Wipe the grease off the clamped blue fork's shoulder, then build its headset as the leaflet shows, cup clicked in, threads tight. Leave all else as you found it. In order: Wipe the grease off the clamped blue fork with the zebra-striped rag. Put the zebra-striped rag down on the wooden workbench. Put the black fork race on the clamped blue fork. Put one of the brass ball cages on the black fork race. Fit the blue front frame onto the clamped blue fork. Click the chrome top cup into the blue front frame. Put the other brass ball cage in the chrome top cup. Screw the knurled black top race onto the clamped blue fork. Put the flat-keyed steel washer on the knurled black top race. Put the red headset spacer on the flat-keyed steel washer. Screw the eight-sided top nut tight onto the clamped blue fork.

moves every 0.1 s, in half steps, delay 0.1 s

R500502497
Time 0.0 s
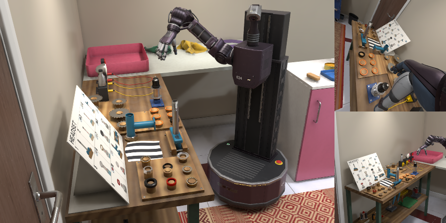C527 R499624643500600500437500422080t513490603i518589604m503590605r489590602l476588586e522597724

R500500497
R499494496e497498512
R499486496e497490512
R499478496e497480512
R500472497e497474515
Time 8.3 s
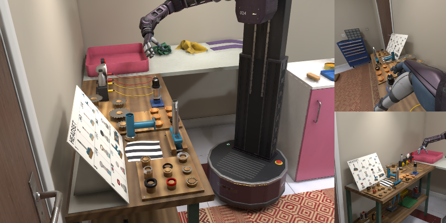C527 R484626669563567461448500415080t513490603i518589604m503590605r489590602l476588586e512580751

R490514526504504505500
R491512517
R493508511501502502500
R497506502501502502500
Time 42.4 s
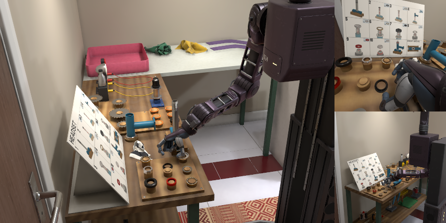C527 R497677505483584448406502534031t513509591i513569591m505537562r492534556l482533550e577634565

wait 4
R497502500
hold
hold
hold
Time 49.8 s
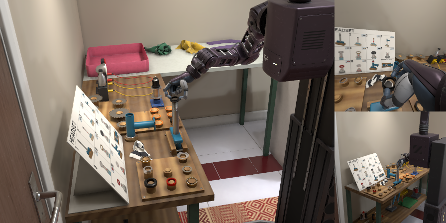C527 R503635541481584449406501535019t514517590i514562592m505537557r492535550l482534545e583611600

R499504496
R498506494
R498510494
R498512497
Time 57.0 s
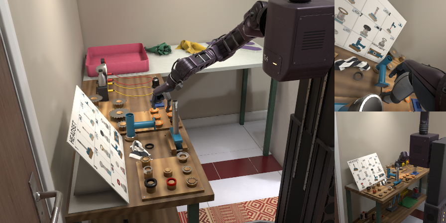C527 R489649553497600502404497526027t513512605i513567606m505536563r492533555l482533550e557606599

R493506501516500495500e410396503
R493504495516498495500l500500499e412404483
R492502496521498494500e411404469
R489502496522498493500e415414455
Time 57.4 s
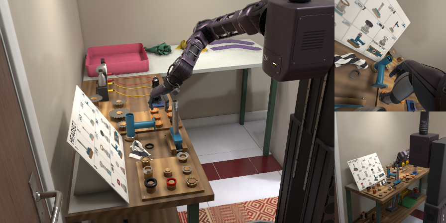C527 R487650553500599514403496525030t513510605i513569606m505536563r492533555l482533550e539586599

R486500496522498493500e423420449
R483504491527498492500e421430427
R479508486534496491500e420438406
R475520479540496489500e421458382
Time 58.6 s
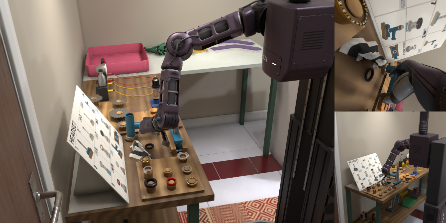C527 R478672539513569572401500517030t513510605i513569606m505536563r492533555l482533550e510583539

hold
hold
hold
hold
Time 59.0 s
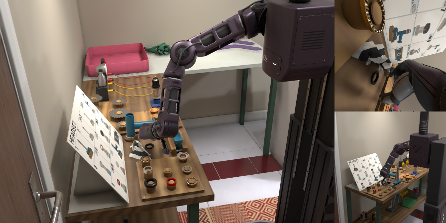C527 R478675537513565575401500517030t513510605i513569606m505536563r492533555l482533550e512589534

hold
hold
R504500499
hold
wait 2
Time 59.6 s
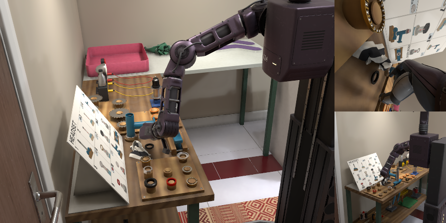C527 R478675537513565575401500517030t513510605i513569606m505536563r492533555l482533550e512589534

R499516498
R496532498e516534500
R495542497e523548500
R494538499e522544503
R497524500e512526503
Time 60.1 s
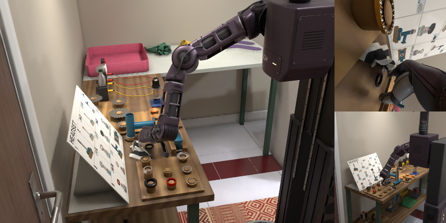C527 R477679537513565575401500517030t513510605i513569606m505536563r492533555l482533550e515595534

hold
hold
hold
hold
R502504499
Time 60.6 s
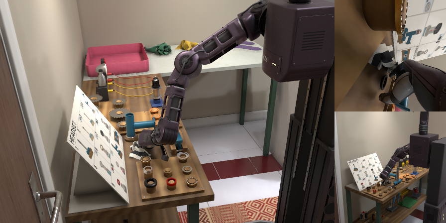C527 R476683537513565575401500517030t513510605i513569606m505536563r492533555l482533550e517599534

R502508499
R500510497e508512504
R500510497e508512507
R502510499
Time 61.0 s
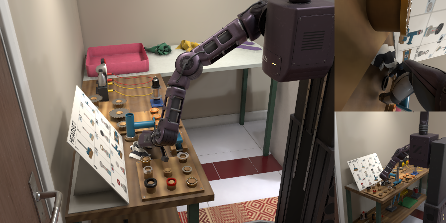C527 R476684537513566574401500517030t513510605i513569606m505536563r492533555l482533550e517600534

R503510500
R502510499
R502500499
R502500499
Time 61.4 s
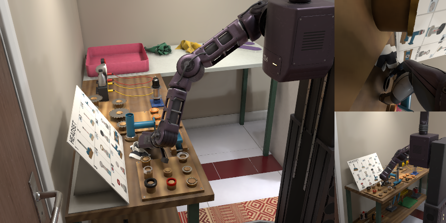C527 R476685537513565575401500517030t512510605i512569605m505536563r492533555l482533550e519602534

hold
R502502499
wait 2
R500502500500498500500
R500502503499498498500t500505500i500494500
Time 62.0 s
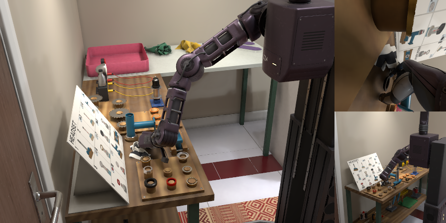C527 R476685537513565575401500517030t512510605i513569606m505536563r492533555l482533550e518602534

Ri500490500
Ri500495500
Rt500504500i500494500
Rt500504500
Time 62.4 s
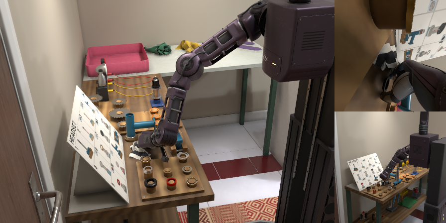C527 R476685538512566574401501516023t512514605i512563606m505536563r492533555l482533550e518601535

Rt500504500
Ri501494499m500500499
Rt501509499i502489498m500500498r500501498l500500499
Rm500500497r500500497l501500498
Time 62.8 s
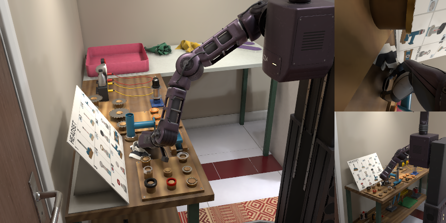C527 R476685537512566574401501516021t512515605i512562606m505536562r492533555l482533550e518601535

Rt501508498m500500497
Rt501508498m500500497r500500498l501500498
Rt501509498i501489498m500500497r500500498l500500498
Rr500500498l500500498
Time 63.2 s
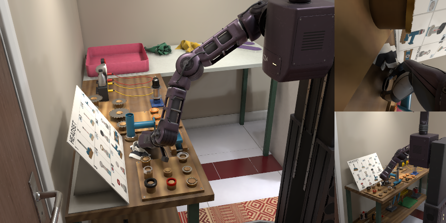C527 R476685538512566574401501516020t512516605i512561606m505536559r492533552l483533548e518601535

Rm500500497r500500498l500500498
Rt500506499i501492498r499501499l500501499
Ri501493499m500501499
Rm500500501
Rt501506500
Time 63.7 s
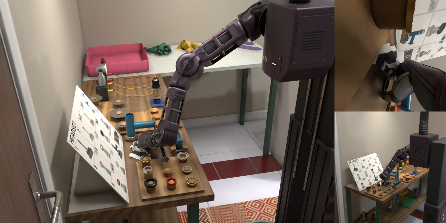C527 R476685537513566574401501516021t512515604i512560605m505537555r492534550l482534545e518601535

R502496499
R500486500
R499476498
R500472497e480464503
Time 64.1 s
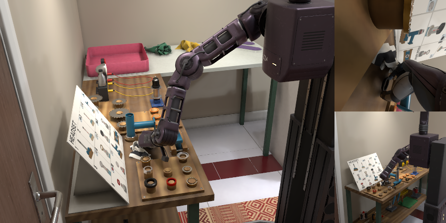C527 R476684537513566574401501516020t512515605i512560606m505537556r491534550l482534545e517600536

R502478499t500499500i500504500m500500506r500500506l500499505e482466497
R502488499t500499500
hold
Rr500500501
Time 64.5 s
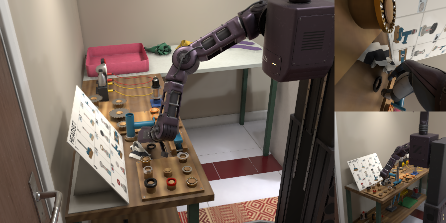C527 R476680538512566574401501516015t513520604i513558605m505536561r491534554l482533549e515595536

hold
R502498499t500493500i500506500
R502486499497500500500
R502476499496500501500e484464515
R502472499493502501500e481460515
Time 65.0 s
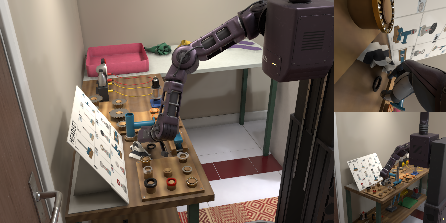C527 R476679537513566574401501516022t513515604i513564605m505536562r491534555l482533550e514594536

R503476500e486466511
hold
hold
R502500499500500500500
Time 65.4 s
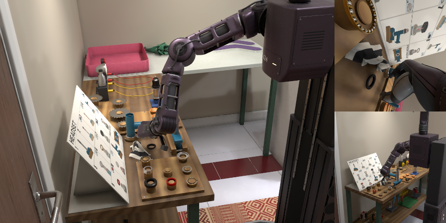C527 R476674538513569572401502516025t513513604i513565605m505537562r491534555l482533550e511588538

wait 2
Rt500499501i500502501
Rt500493501i500509501
Rt500485500i500517500
Rt500480498i500519498
Rt500483498i500515498
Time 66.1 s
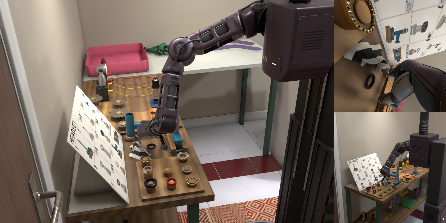C527 R476674538513569571401502516042t512503605i513578606m505537562r491534555l482533550e511588539

hold
hold
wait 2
Rt500502501i500496501
Rt500509500i499488497
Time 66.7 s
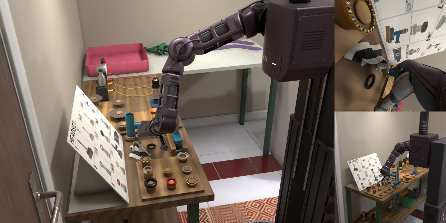C527 R476674538513569571401502516061t512489603i513589604m505537562r491534555l482533550e511588539

Rt500511496i500484490
Rt500512494i500486487
Ri501497494
Ri500498496
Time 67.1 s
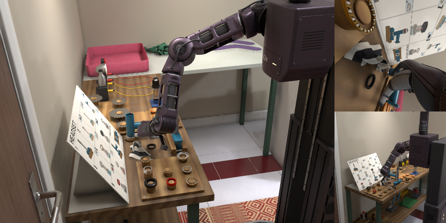C527 R476674538513569571401502516039t511503602i513572595m505537562r491534555l482533550e511588539

Rt501497491
Rt500500489
Rt500502493i500499499
Rt500504494
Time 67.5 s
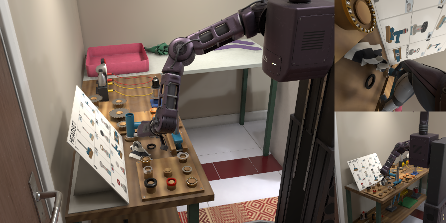C527 R476674538513569571401502516033t513507593i513569591m505537562r491534555l482533550e511588539

Rt500502501i501497500
Rt500499500i500500501
R502502499t500501498i500501500
R506514501
R511528507
R515540509
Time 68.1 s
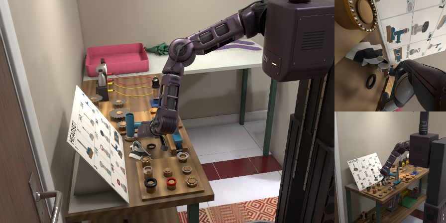C527 R476675538513569571401502516031t513509591i513569591m505537562r491534555l482533550e512589538

R513540510e515534509
R511530507e513528510
hold
R503504500
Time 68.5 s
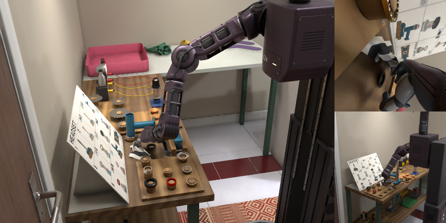C527 R478682540513569572401502516031t513510591i513570591m505537562r491534555l482533550e514595539

hold
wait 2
R500504497
R500510497
R502514496
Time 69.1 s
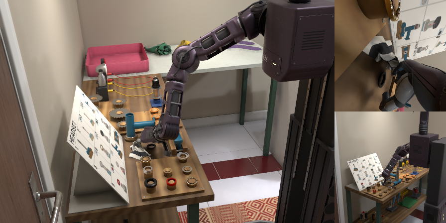C527 R478682540513569571401502516031t513510591i513570591m505537562r491534555l482533550e515596539

R500514497
R499512496
R500512497e507514505
R500512497e508514507
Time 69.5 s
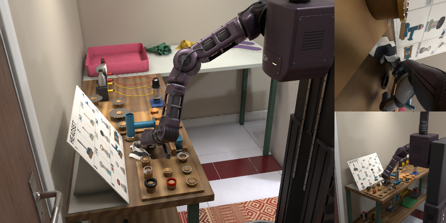C527 R478685539513569571401502516031t513510591i513570591m505537562r491534555l482533550e516598538

R500510500
R502510499
R502510499
R502510499
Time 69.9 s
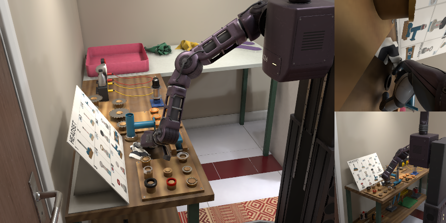C527 R478686539513569571401502516031t513510591i513570591m505537562r491534555l482533550e517601538

R502510499
R502500499
R502500499
Rt500499500i500499500
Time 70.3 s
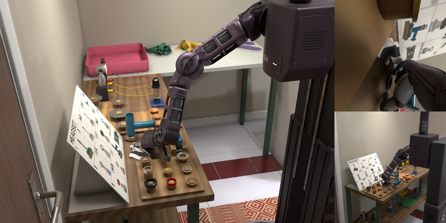C527 R478687539513569571401502516030t512510591i513570591m505537562r491534555l482533550e518602538

hold
hold
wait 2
R502504499501500504500
R502506499501500507500
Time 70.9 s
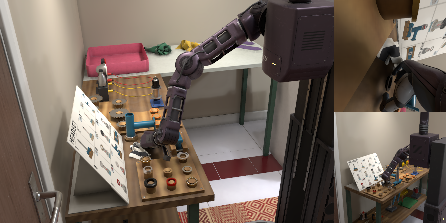C527 R478687539513569571401502516031t513509591i513569591m505537562r491534555l482533550e518601538

hold
R503506500t502500500
R503506500501500502500
hold
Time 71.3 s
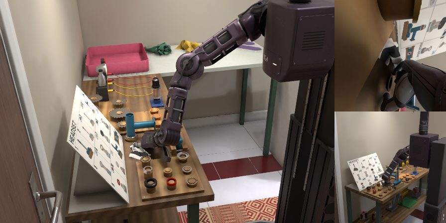C527 R478687539511569572401499516030t511510591i513569591m505537562r491534555l482533550e518602538

Rt503500500
Rt504499500
hold
Rt505499500
hold
R500504500500500500500
R500506500500500497500t506499500
R500506500499500496500t504508500i501489500
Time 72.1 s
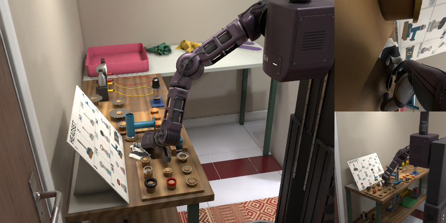C527 R478687539511569572401499516030t511510591i513569591m505537562r491534555l482533550e518602538

R500504500t503512500i501488500
Ri502488500
Rt501506500i500497500
Rt500499499i500497499
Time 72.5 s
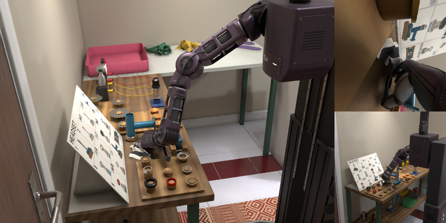C527 R478687539512569571401501516020t513517591i514562592m505537562r491534555l482533550e518602538

Rt501502499i501494498m500500498r500500498l501500498
R503504500t501505498i501491497m500500497
Rr500500497
Rt501506499i501491498m500500497l501500498
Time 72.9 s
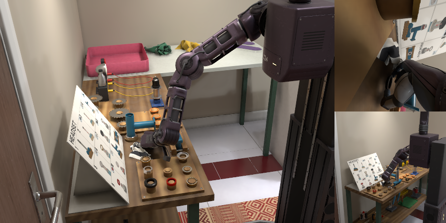C527 R478687539512569571401500516020t513516590i514561591m505537560r492534554l482533549e518602538

Rr500500498
Rm500500497r500500498l500500498
Rt501507498r500500498l500500498
hold
Rm500500498r500500498l500500498
R502506499
hold
Rm500501498r500501498l500501499
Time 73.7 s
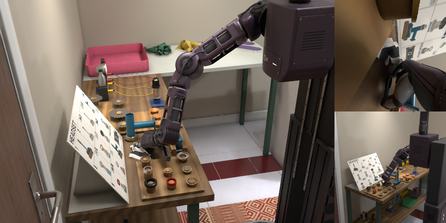C527 R478687539512569571401500516020t513516591i514561592m505537555r492534549l482533545e518602538

R503504500
R503498500
R503490500
R502484499t501505499r500501499l500501499
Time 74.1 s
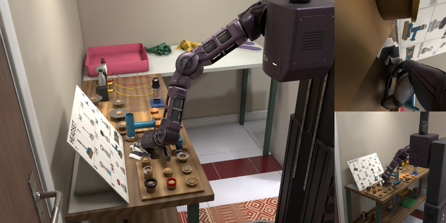C527 R478687539512569571401501516020t513516591i514561592m505538553r492534548l482534544e518601538

R502480499t501503499i501494498
R500480497m500500501r500501501l500501500e487476506
R502480499t500502500i500498501m500500502l501500501e486472501
Ri499501502m500499509r500498508l501498507e489478499
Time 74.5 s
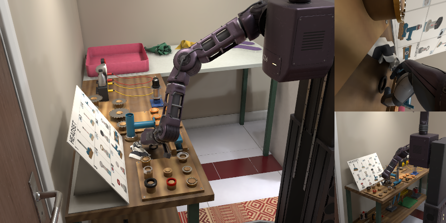C527 R478684539512569571401501516013t514520590i515554590m505538553r492535547l482535543e516598540

Rt501504501i500501502
R502500499t500502500i500499500
Rt501504499i501496498m499500500r500501500l500501500
Rt500499500i500502500m500500501r500500501l500500501
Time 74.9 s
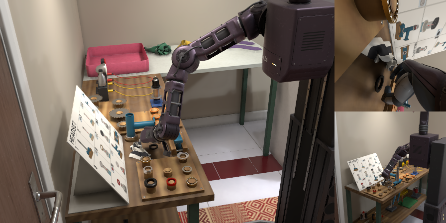C527 R478682539512569571401501516010t514523590i515554592m505536562r492533555l482533549e515596540

R503502498497504502500t499488501i498516500
R503502498491510505500t498485502
R503502498485516507500t498488501
R504502499479522509500t498495500
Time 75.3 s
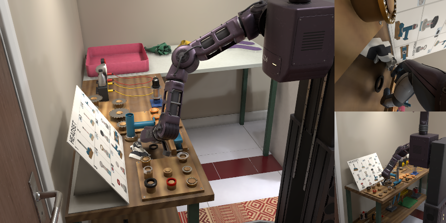C527 R478682539513571569402500519023t514515591i513565591m505536562r492533555l482533550e515596540

R504502499475526510500t500498499
R506502498473526511500t500500499
R506502498473528511500
R506502498473528511500
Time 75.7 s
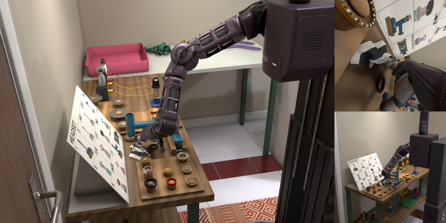C527 R479682539518581555406498534030t513510591i513569591m505536562r492533556l482533550e514594545

R507502499475528510500
R507504499476526512500
R506504498479522509500
R504502499485518507500
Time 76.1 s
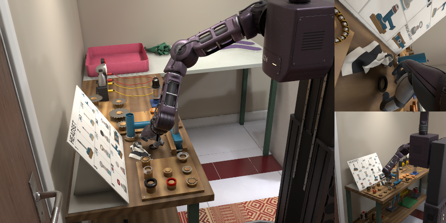C527 R480683538521591537414499551030t513510591i513569591m505536562r492533556l482533550e514594551

R504502499490510503500e497490510
hold
hold
hold
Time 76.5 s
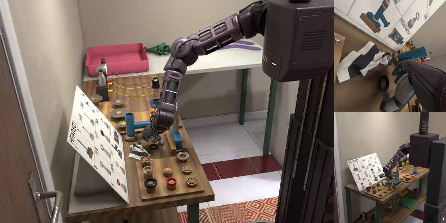C527 R481683538521594527418501558030t513510591i513569591m505536562r492533556l482533550e514593553

R502500499
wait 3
R502506499
R502510499
R502514499
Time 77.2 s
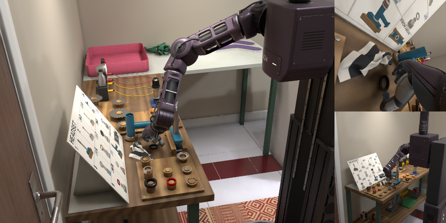C527 R481684538521594528418501558030t513510591i513569591m505536562r492533556l482533550e514593553

R502514499
R502512499
R502510499
R502510499
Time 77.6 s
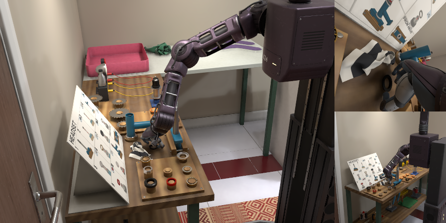C527 R481686538521594528418501558030t513510591i513569591m505536562r492533556l482533550e515595552

R502510499
R502510499
R503510498
R502510499
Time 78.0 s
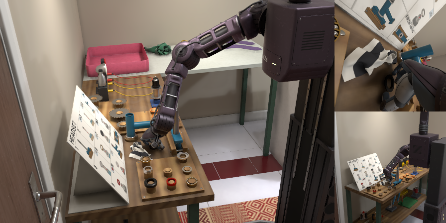C527 R480687538521594528418501558030t513510591i513569591m505536562r492533556l482533550e515596551

R502500499
Ri500500501
Ri500500501
hold
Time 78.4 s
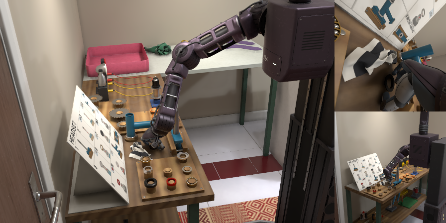C527 R481687538521594528418501558030t512510591i513569591m505536562r492533556l482533550e516596551

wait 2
R502500499
R502498499t501504500i501494500
Rt502512500i501488500
Ri502488500
